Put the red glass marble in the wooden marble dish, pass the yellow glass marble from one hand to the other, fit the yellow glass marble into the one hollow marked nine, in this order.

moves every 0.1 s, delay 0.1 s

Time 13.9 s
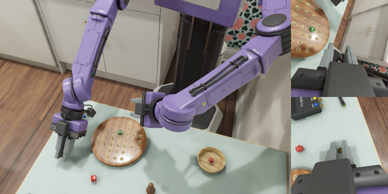C552 R440689345476572435408505540015e478616454 L495667376451567556507439579030e588611394

R526484517500506471500
R531487520500507469500
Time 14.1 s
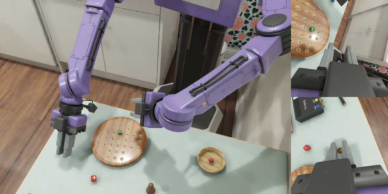C552 R442685346482574436411516543015e475610455 L495667377451567556507439579030e588611394

R533489521500507468500
R534489521500507467500
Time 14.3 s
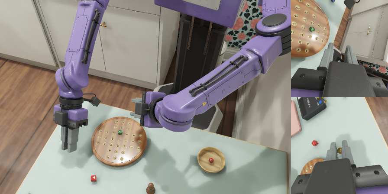C552 R447683350492576436417531547015e472604457 L495667377451567556507439579030e588611394

R534489522500507467500
R534489522500507466500
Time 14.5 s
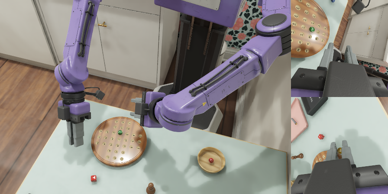C552 R451682352501577436424542549015e467600460 L495667377451567556507439579030e588611394

R534488522500508467500
R533488522500508467500
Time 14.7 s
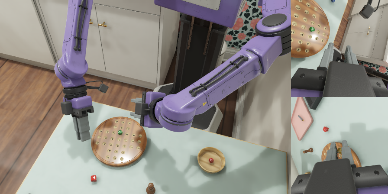C552 R458680357515575435438558553015e462597464 L495667377451567556507439579030e588611394

R533487522500508467500
R533488522500507467500
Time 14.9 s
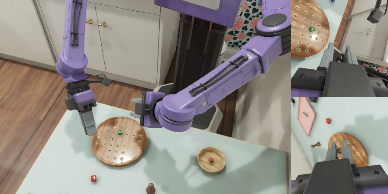C552 R463678360525571434453568556015e457596468 L495667377451567556507439579030e588611394

R532487521500507467500
R531487521499507467500
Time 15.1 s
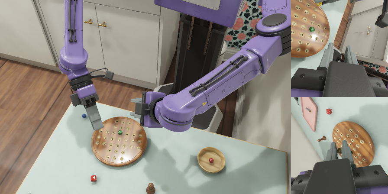C552 R469676364535565433469576558015e452596473 L495667377451567556507439579030e588611394

R531486521499508467500
R529487521500508468500
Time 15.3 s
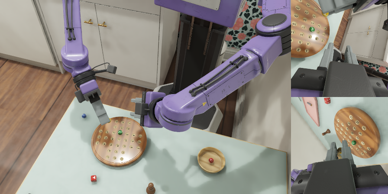C552 R474673367544558431486580558015e447599477 L495667377451567556507439579030e588611394

R526488519500507470500
R520490515500505476500
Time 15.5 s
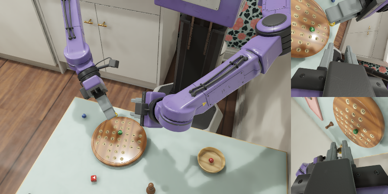C552 R479671371550549429504581558015e442602482 L495667377451567556507439579030e588611394

R514493511499504483500
R508495506
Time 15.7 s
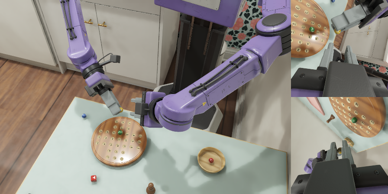C552 R483669374555541427519579558015e439607486 L495667377451567556507439579030e588611394

hold
R502499501500500498500
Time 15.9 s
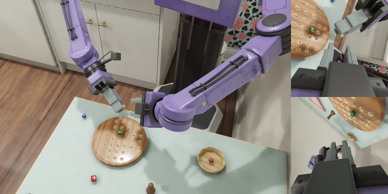C552 R485668375556537426525578557015e437609488 L495667377451567556507439579030e588611394

hold
hold
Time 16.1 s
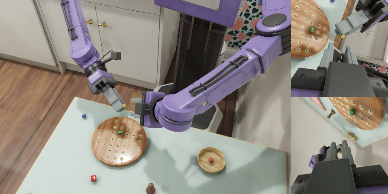C552 R485668375556536425526578557015e437610489 L495667377451567556507439579030e588611394

hold
L496501501
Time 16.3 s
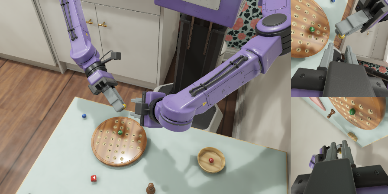C552 R485668375556536425527578557015e437610489 L495667377451567556507439579030e588611394

L492502502
L486503504
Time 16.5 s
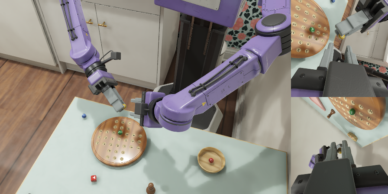C552 R485668375556536425527578557015e437610489 L494667377451567556507439579030e588611394

L483503505
L485503504
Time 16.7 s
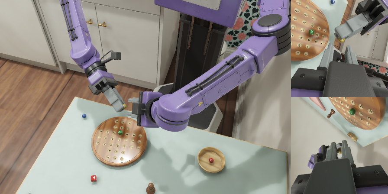C552 R485668375556536426527578557015e437610489 L492668377451567556507439579030e586612395

L490502503
hold
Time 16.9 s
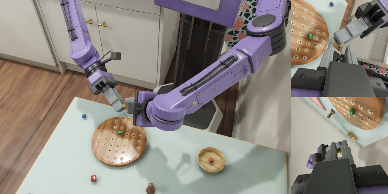C552 R485668375556536426527577557015e437610489 L489668378451567556507439579030e583613396

hold
hold
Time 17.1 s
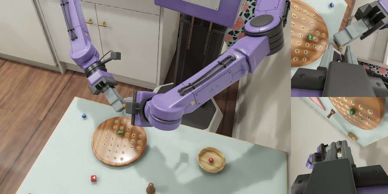C552 R485668375556536426527578557015e437610489 L489668378451567556507439579030e582614396

L500500500500500500482
hold
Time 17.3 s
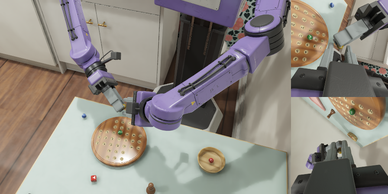C552 R485668375556536426527578557015e437610489 L489668378451567556507439579029e582614396

hold
hold
hold
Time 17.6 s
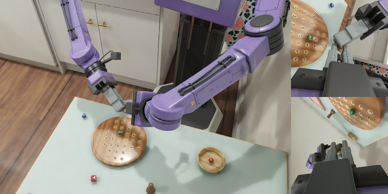C552 R485668375556536426527577557015e437610489 L488668378451567556507439579015e582614396

hold
R500500500500500500515
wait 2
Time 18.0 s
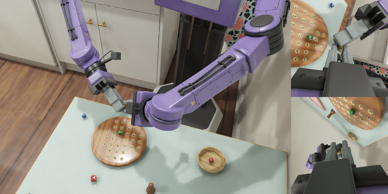C552 R485668375556536426527577557019e437610489 L488668378451567556507439579015e582614396

hold
R498500501 L501500500
R495501502 L503500499499500499500
